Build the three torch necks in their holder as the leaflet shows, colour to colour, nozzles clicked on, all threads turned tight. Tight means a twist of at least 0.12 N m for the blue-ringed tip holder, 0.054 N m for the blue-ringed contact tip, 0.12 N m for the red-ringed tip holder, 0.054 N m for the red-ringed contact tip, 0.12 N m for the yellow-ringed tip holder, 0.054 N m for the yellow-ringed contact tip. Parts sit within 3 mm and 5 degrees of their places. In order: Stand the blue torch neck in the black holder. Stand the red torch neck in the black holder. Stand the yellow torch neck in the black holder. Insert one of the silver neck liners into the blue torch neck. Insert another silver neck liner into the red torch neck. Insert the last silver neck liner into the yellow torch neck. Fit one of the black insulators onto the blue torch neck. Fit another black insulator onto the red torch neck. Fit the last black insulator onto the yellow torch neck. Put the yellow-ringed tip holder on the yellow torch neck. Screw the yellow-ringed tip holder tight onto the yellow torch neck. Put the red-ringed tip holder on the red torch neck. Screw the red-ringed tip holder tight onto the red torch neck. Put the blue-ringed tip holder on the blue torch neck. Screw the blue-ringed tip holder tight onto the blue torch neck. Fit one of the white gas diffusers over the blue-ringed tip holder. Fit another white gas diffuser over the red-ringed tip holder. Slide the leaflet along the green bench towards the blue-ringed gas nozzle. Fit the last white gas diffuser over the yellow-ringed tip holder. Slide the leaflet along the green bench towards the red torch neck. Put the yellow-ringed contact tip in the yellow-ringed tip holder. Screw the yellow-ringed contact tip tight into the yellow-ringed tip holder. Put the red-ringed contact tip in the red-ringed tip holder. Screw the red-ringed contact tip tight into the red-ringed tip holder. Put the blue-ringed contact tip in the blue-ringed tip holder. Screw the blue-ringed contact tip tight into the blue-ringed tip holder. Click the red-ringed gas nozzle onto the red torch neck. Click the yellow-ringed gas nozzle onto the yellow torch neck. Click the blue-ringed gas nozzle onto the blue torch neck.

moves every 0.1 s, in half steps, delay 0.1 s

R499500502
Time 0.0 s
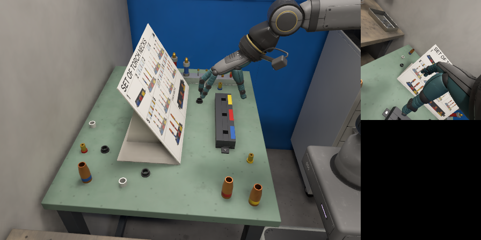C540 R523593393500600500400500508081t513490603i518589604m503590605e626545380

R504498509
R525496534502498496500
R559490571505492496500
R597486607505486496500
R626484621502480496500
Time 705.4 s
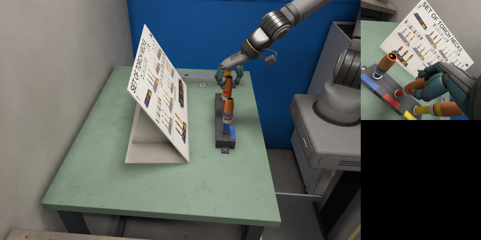C540 R535615437500600500400500509021t512522604i520555605m505556606e631535454

R500506500
R499506502
R499506502
R499502502
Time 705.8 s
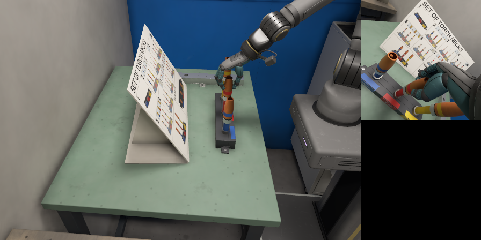C540 R535615437500600500400500509021t512522604i520555605m505556605e630535453

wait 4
Rt500507498i500497499m500497499
Rt500499500i500499500m500499500
Ri500501500m500501500
Rt500499500i500502500m500502500
Rt500499500i500503500m500503500
Rt500498500i500503500m500503500
Rt500492500i500508500m500508500
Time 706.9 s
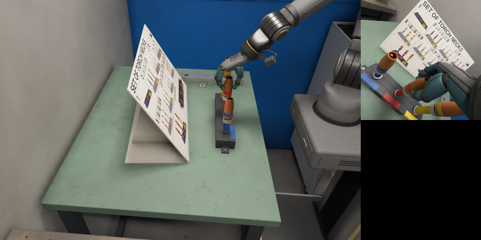C540 R535615438500600500400500509027t512519604i520558605m505559606e630535453

Rt500493500
Rm500505500
hold
hold
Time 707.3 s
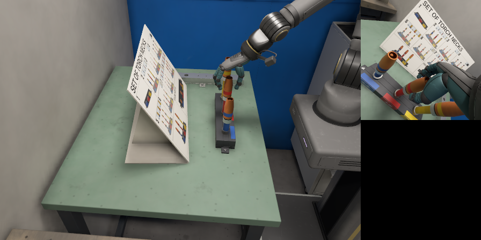C540 R535615438500600500400500509040t512513604i520565605m505566606e630535453

Rt501500500
R498488499
R500468500
R500442504e524518536
R500416513e530526546
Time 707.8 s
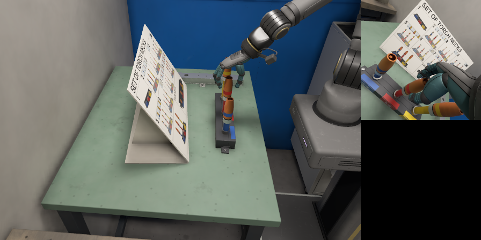C540 R535610438500600500400500509040t513513604i520565605m505566606e632536455

R500412534e532530549
R502424563e533534548
R506446585e531534544
R507468592e527530538
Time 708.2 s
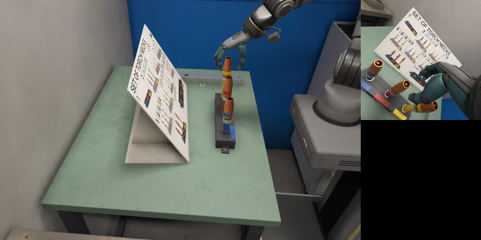C540 R536598445500600500400500509040t513513604i520565605m505566606e638541463

R506484585e520526531
R505498571
R503506554
R501514535
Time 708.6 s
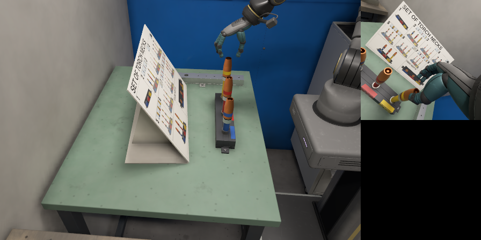C540 R537597458500600499400500509040t513513604i520565605m505566606e641545468

R499514518
R499512506
hold
hold
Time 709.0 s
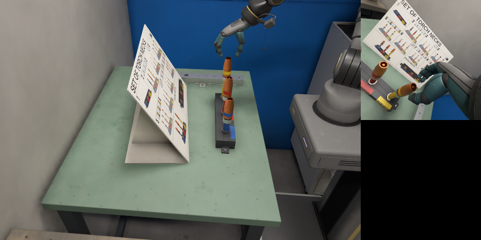C540 R537599460500600500400500509040t513513604i520565605m505566606e641545468

hold
hold
R498518499
R499536497
R499552497
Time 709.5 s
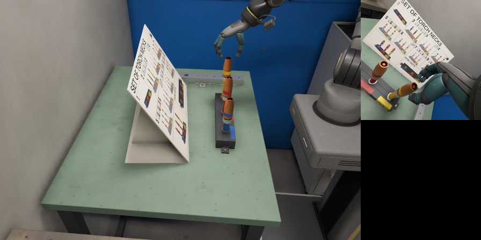C540 R537601460500600500400500509040t513513604i520565605m505566606e641545468

R499552497
R499544497
R499532497
R498518499
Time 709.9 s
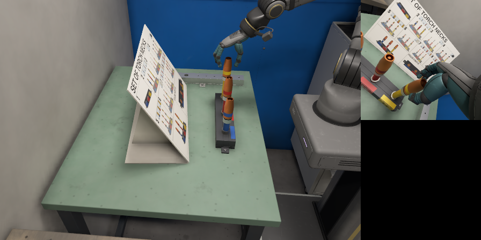C540 R537609460500600500400500509040t513513604i520565605m505566606e639544467

R499510502
R499504502e499504506
hold
hold
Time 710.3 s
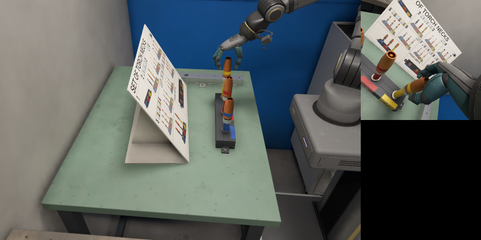C540 R537610460500600500400500509040t513513604i520565605m505566606e639544467

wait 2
Rt500505500i500495500m500494500
hold
Rt500505500i500495500m500494500
Rt500504500i500495500m500494500
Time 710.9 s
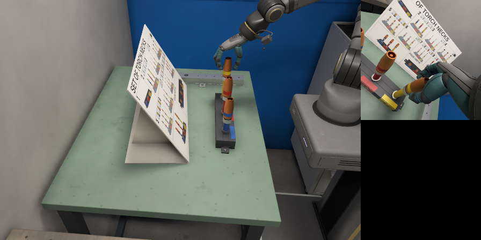C540 R537610460500600500400500509031t513517604i520561605m505560606e639544467

Rt500504500i500495500m500494500
Rt500504500i500495500m500494500
Rt500504500i500495500m500494500
Rt500499500i500495500m500499499
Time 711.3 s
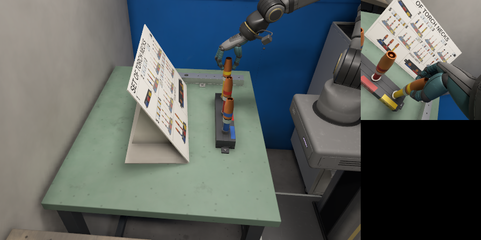C540 R537610460500600500400500509023t513519605i520556606m505555606e639544467

Rt500505499i499498499m500497498
Rt501511497i499497498m500495497
Rt501514497i499497499
Rt501511498m500496499
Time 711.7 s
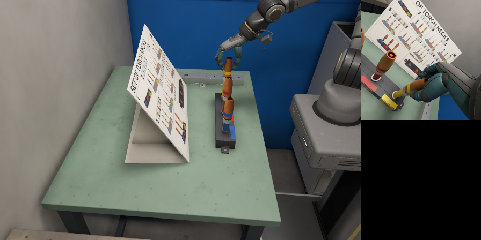C540 R537610460500600500400500509022t513520604i520555605m505554605e639544467

hold
Rt500509498m500495498
Rm500494498
R498496499
R498494499
hold
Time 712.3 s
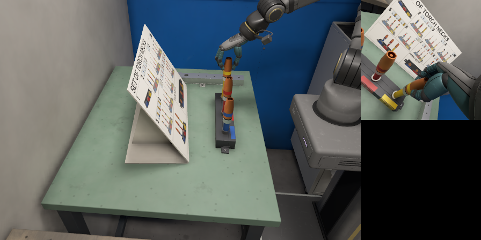C540 R537610460500600500400500509022t513521604i520556606m505555606e639544467

hold
Rt500511497i499494498
Rt501512497m500493497
Rt501513497i499493498
Ri499494498
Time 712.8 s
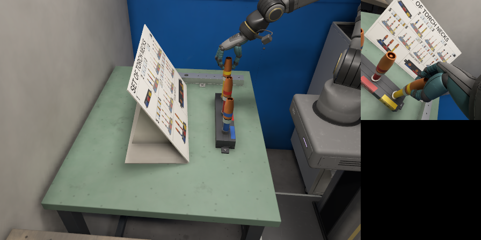C540 R537610460500600500400500509021t513521604i520555605m505555605e639544467

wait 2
R499502502
R499504502t500509498i499496499m500495498
R500506500
R500506500
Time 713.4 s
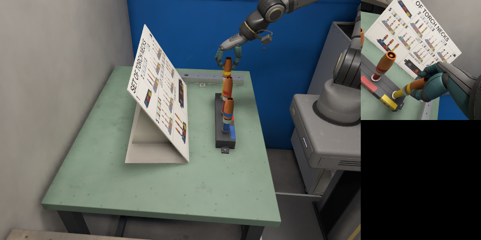C540 R537610460500600500400500509021t513521605i520555605m505555605e639544467

R500504500
R499502502
Rt500511497i500495499m500494498
Rt500512497i499494499
R500500500t500513497m500493498
Ri499494498
hold
Rt500509498i500496499m500495499
hold
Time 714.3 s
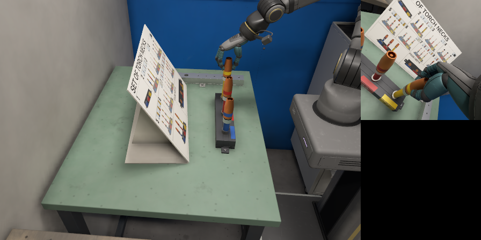C540 R537610460500600500400500509022t513520605i520555605m506555606e639544467

Rt500507499i499497500m500496499
Rt500502499i499499499m500498499
Rt500499500i500500499m500500499
Rt500499500i500501500m500501500
Rt500499500i500502500m500502500
Rt500498500i500503500m500503500
Rt500495500i500506500m500508500
Rt500490500i500511500m500512500
